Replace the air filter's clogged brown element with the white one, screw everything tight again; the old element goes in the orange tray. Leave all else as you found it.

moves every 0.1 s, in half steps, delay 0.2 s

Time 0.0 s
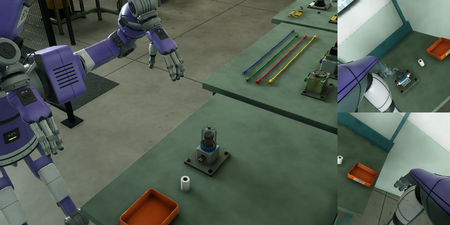C535 R419628408500600500568500427096t515488623i521606624m504606625r487607622e359582364 L492624485500600500432500573096t515512623i521394624m504394625r487393622e450627551

hold
B501502502
B503507507
B507513514
B510520521
B513526527
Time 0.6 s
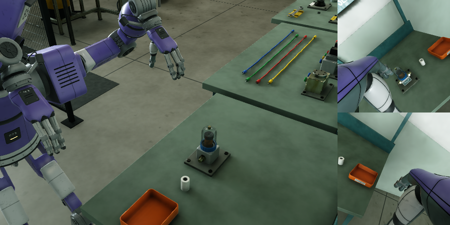C535 R421628410500600500569500427096t515488623i521606624m504606625r487607622e361582365 L493624488500600500431500573096t515512623i521394624m504394625r487393622e451627552

B515531531
B516534535
B517535536
B517535535
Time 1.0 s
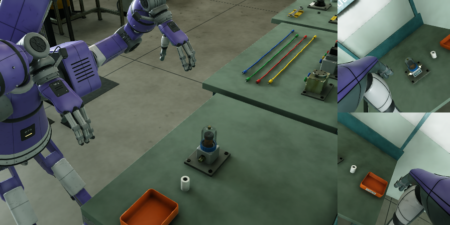C535 R438628419500600500575500433096t515488623i521606624m504606625r487607622e380582369 L504624503500600500425500567096t515512623i521394624m504394625r487393622e455627563

B516534534
B514531532
B513526528
B511521523
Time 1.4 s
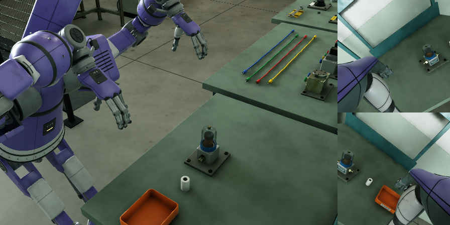C535 R459628434500600500581500442096t515488623i521606624m504606625r487607622e406582377 L516625524500600500419500558096t515512623i521394624m504394625r487393622e461627578

B508515516
B504509509
hold
hold
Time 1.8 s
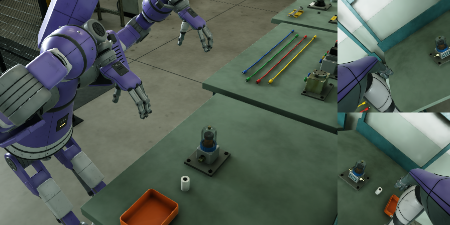C535 R470628443500600500585500447096t515488623i521606624m504606625r487607622e423582384 L521625536500600500415500553096t515512623i521394624m504394625r487393622e463627588

hold
hold
hold
hold
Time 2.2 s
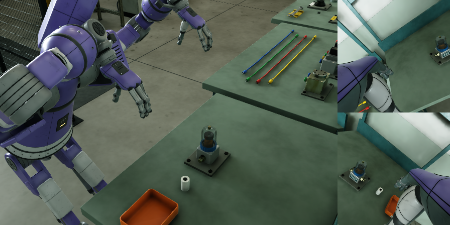C535 R469628443500600500585500447096t515488623i521606624m504606625r487607622e424582385 L520624537500600500415500553096t515512623i521394624m504394625r487393622e463627589

hold
E499500
E490504
E477510
E470513
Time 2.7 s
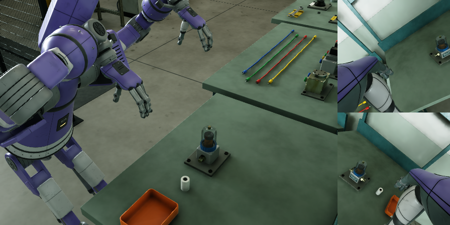C535 R470628443500600500585500447096t515488623i521606624m504606625r487607622e424582385 L521624537500600500415500553096t515512623i521394624m504394625r487393622e463627589

E476510
hold
hold
hold
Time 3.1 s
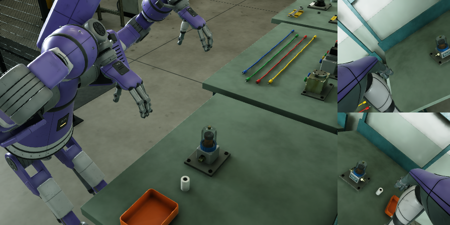C535 R470628443500600500585500447096t515488623i521606624m504606625r487607622e424582385 L521624537500600500415500553096t515512623i521394624m504394625r487393622e463627589

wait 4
Lr500502501
Li501500500m501500500r500525500
Li502500500m502500500r501555484
Lr502560458
Li502500500r503539446
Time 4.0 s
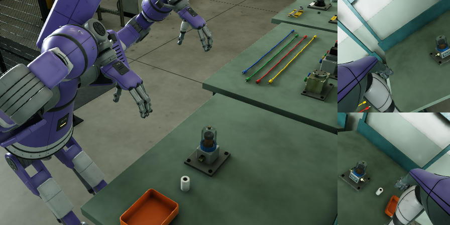C535 R470628443500600500585500447096t515488623i521606624m504606625r487607622e424582385 L521624537500600500415500553096t515512623i521394624m504394625r487400623e463627589

Lr502512463
Lr501501484
Lr500500495
hold
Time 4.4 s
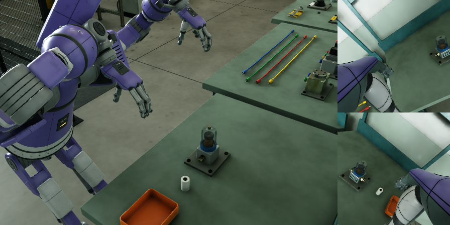C535 R470628443500600500585500447096t515488623i521606624m504606625r487607622e424582385 L521624537500600500415500553096t515512623i524395624m506394625r490460571e463627589

Rr500498500
Ri501500500m501500500r500475500
Ri502500500m502500500r501445484
Rr502441459
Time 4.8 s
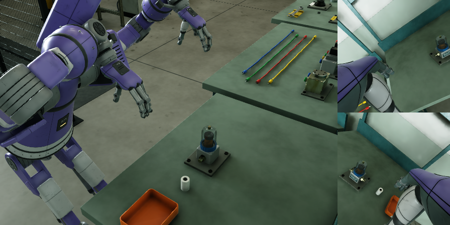C535 R470628443500600500585500447096t515488623i521606624m504606625r487606622e424582385 L521624537500600500415500553096t515512623i524395624m506394625r490460566e463627589

Ri502500500r503461446
Rr502488463
Rr501498483
Rr500500495
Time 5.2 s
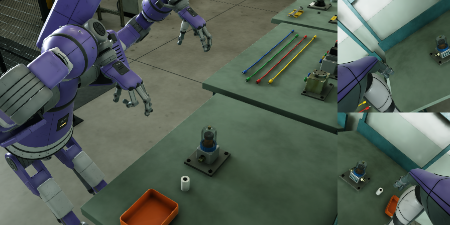C535 R470628443500600500585500447096t515488623i523605624m506606625r489542584e424582385 L521624537500600500415500553096t515512623i524395624m506394625r490460566e463627589

R503502494500498500500t500503501i500494501m500497500 L501502494500502500500t500497501i500506501m500503500
R513510476500494500500t500509501i500488501m500491500 L503508472500512500500t500491501i500512501m500509500
R523520454500488500500t500512501i500486501m500488500 L506512446500524500500t500488501i500514501m500512500
R533528435500484500500t500512500i500488500m500488500 L508516426500532500500t500488500i500512500m500512500
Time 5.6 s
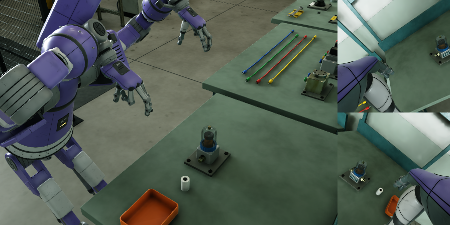C535 R470628443500600500585500447096t515488623i524604625m506606625r490540566e424582385 L521625536500600500416500554096t515512623i524396625m506394625r490460566e463627589

R540532422500480500500t500511500i500489500m500488500 L508520416500534500500t500490500i500504500m500511500
R543534417500478500500t500513500i500489500m500488500 L509522414500536500500t500494500i500503500m500505500
R545534415500478500500t500514500i500490500m500488500 L511522414500536500500i500501500m501500500
R546536413500478498500t500505500i500495500m501494500e455556457 L511520412500538500500t500493500i500504500m500501500r500500499
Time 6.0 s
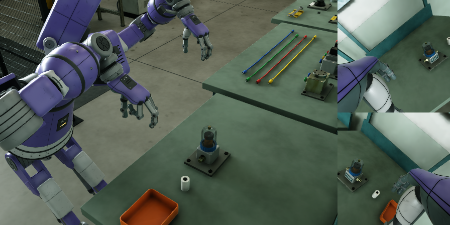C535 R476634430500600500590500457071t515503624i524587626m506591625r490540566e419593374 L522628522500600500429500570072t515497624i524412626m506409625r490460566e470625586

R545536415500478498500t500503500i500497500m501495500e460550466 L509520412500538500500t500499500i500501500m500502500r499500500
R539532424500480500500t500499500m500499500e468538475 L508522416498536500500t500496500i500501500m500503500r500500499
R535528434498482500500t500506499i500496499m500497499r500500499 L511522414498536500500t500502500i500499500m500501500r500500501
R526522448498486498500t500502500i500499500m500498500r500499500 L510522416498536500500t500502500
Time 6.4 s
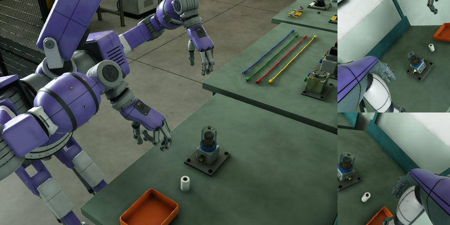C535 R486641412500600500596500472051t515513624i524578626m507580625r490540566e410605365 L524632504500600501450499587064t515491624i524414626m506411625r490460566e480622579

R520516461500490498500t500504500i500498500m500497500r500500499 L509520414500536500500
R510508480500494500500t500500501i500502500m500499500r500500501 L510520416500536500500
L510520416500536500500
Rt500499500 L509522414498538500500
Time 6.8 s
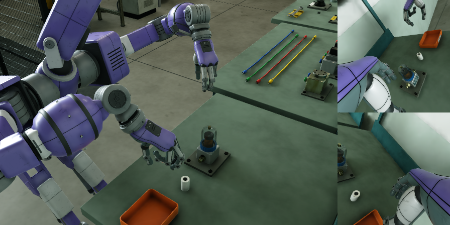C535 R492646400500600500599500483046t515516624i524576625m506577625r490540566e406610362 L526637485500600501476500597065t515493624i524413626m506413625r490460566e492619569

R500500500 L509522414498536500500e542488431
L510526418498536500500e539490428
R500500500 L509532424500536500500e535498427
L506542440500536500500e527500436
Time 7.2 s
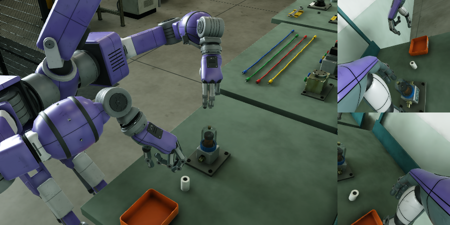C535 R492646399500600500599500484046t515516625i524577625m506577625r490540567e406611362 L527642467500600500503500600065t515493624i524413626m506413625r490460567e502617554

L504548460498536500500e517504452
L502548480498534498500e512506470
L501542494500528500500e508504481
L500524498500518500500e504500491
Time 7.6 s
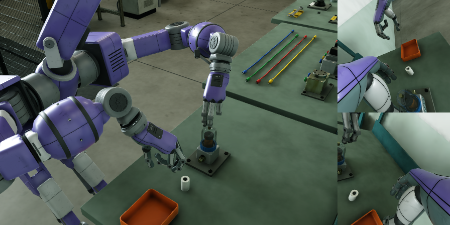C535 R492646399500600500599500484046t515516624i524577625m506577625r490540567e406611362 L529650454499600500530500596065t515493624i524413626m506413625r490460567e508617541

Le502500498
hold
R500498500
L500504500t500497500i500503500m500503500
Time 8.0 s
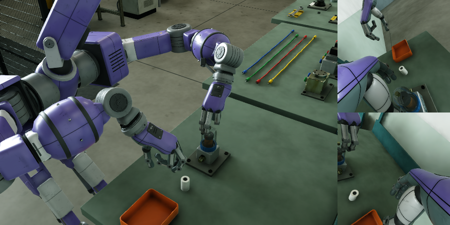C535 R492647399500600500599500484046t515516624i524577625m506577625r490540567e406611362 L529656453500600500543500590065t515493624i524413626m506413625r490460567e509617538

L500522500t500495500i500504500m500505500e499500504
L500538500t500495500i500504500m500505500e499500506
L502540500t500495500i500504500m500505500e499504506
L502536500t500496500i500505500m500505500
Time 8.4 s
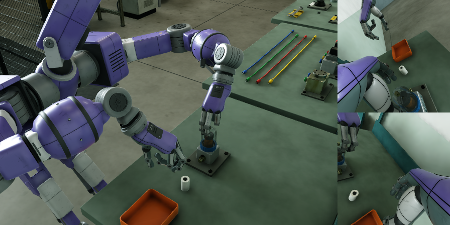C535 R492646399500600500599500484046t515516624i524577625m506577625r490540567e406610362 L529658453500600500543500591061t515491624i524415626m506415625r490460567e508617538

L500524500t500496500i500505500m500505500
L500516500t500496500i500505500m500505500
Lt500496500i500505500m500505500
Lt500496500i500502500m501500500
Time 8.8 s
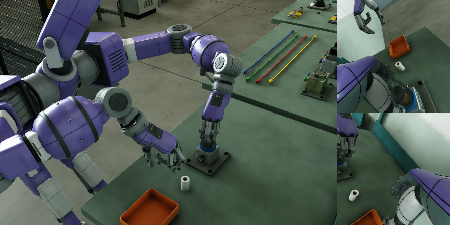C535 R492646399500600500599500484046t515516624i524577625m506577625r490540567e406611362 L529665453500600500543500591050t515486624i524421626m506421625r490460567e508619538

Lt500495499i500503499m500503499r500500499
Lt501482496i499509498m500509497r500500497
Lt502471493i498516497m499515496
L500500500500494500500t503469491i498517496m499516495r500500497
L500500500500472500500t503468491i498518496m500517495r500500497
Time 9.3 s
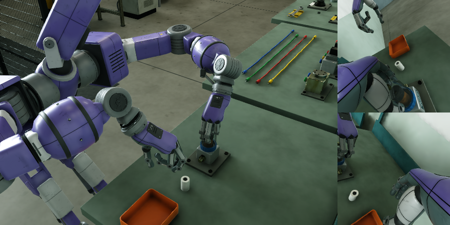C535 R492646399500600500599500484046t515516624i524577625m506577625r490540567e406611362 L529666453500600500542500591044t515483624i524423625m506423625r490460565e508619538

L500500500500450500500m500517495
L502500500500428498500i498517497r500500497
L504500501500416498500t509468491r500500497
L504500501498410500500t512468491e484480529
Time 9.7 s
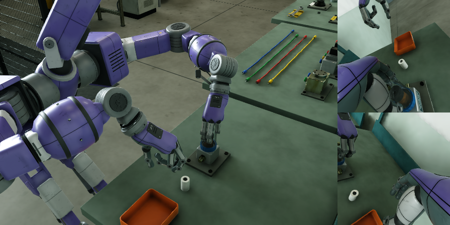C535 R492646399500600500599500484046t515516624i524577625m506577625r490540567e406611362 L529666453500600501525500597042t510482624i525426625m507424625r490460562e507618542

L504500501498410500500t513468491r500499497
L504500501500410500500
L500500500500412500500e503480482
L500500498500412498500t504467490i497517496m500515495r500499499
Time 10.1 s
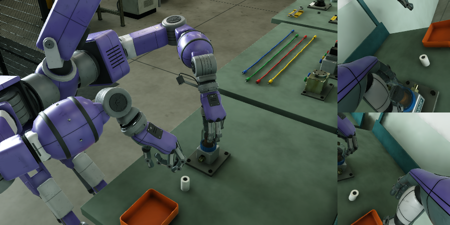C535 R492646399500600500599500484046t515516624i524577625m506577625r490540567e406611362 L529666453500600500464500593042t515482624i525425625m506425625r490459558e504613548

L500500498498420498500e514488458
L500500498498450498500
L500500498500482500500
hold
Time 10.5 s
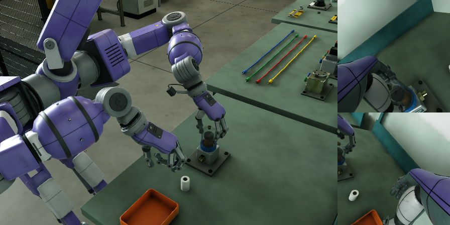C535 R492646399500600500599500484046t515516624i524577625m506577625r490540567e406611362 L529666453500600500417500555042t517482624i525425625m506426625r490458556e505609543

hold
L501492496t502476494i498512497m500510497r500499499
L501484496t501493499i499503499m500503499r500499500
L503484494t500501500i500499500m500499500r500501500
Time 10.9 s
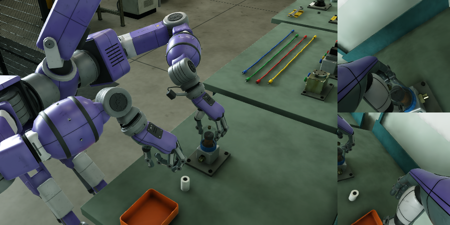C535 R492646399500600500599500484046t515516624i524577625m506577625r490540567e406611362 L529666453500600500413500549042t516482624i525425625m506426625r490458556e506609541

L505484493t500501500i500499500m500499500r500501501
L507488493t500500499i500497500m500498500
L510496492500502500500t500500499i500497500m500497500
L507498475500512500500t500503500i500494500m500493500r500500502
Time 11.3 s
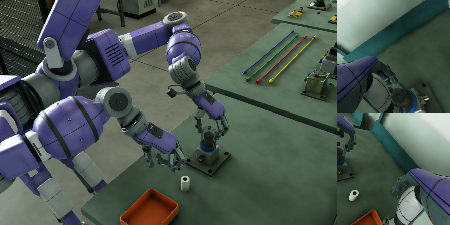C535 R492646399500600500599500484046t515516624i524577625m506577625r490540567e406611362 L529664453500600500413500549047t516487625i524425625m506425625r490458556e506608540

L503498456500524502500r500501505
L508498447500532502500t500496500r500502506
L519500453500532500500t500491500i499499500m501499500r500501506
L532500470500532500500t498488500r500500504
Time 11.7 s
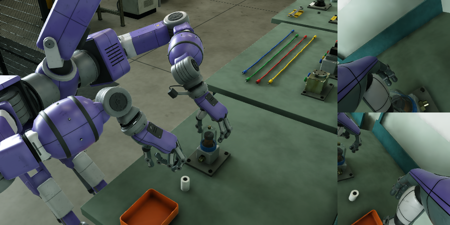C535 R492646399500600500599500484046t515516624i524577625m506577625r490540567e406611362 L530663448500600500417500556063t515497624i524419625m506419625r490458559e507607537

L540500485500532500500t495487500r500500503
L538500505500532500500t492489500
L532502523500532500500t489494500
L518502534498532500500t489500500
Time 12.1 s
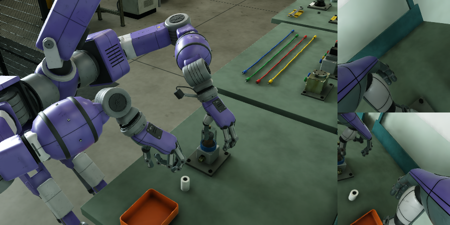C535 R492646399500600500599500484046t515516624i524577625m506577625r490540567e406611362 L535663440500600500432500573055t524488624i524418625m507418625r490460565e508608533

L502504541500534500500t491506500
L482504539500534502500t494509500e492524541
L465502532500534502500t498511500
L454502517500532500500t502511501
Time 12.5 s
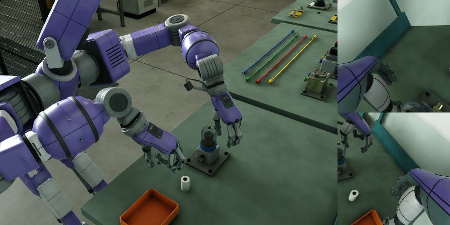C535 R492646399500600500599500484046t515516624i524577625m506577625r490540567e406611362 L539662445501600500450500587045t511478624i524418625m507418625r490460566e507610539

L448502504500532500500t505510501
L447500488500530502500t508506501
L452498472500530502500t511501501
L465498459500532502500t511497501
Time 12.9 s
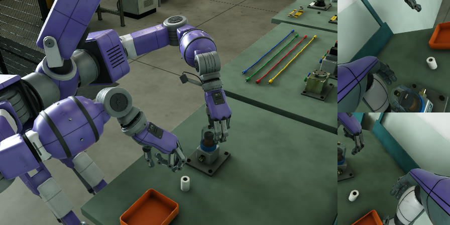C535 R492646399500600500599500484046t515516624i524577625m506577625r490540567e406610362 L531663450501600500472500596058t505491623i523418625m507418625r490460566e505613545

L481498453500532500500t509492501
L501500455500532500500t504488501
L518500461500532500500t499487500
L531500476500532500500t496488500
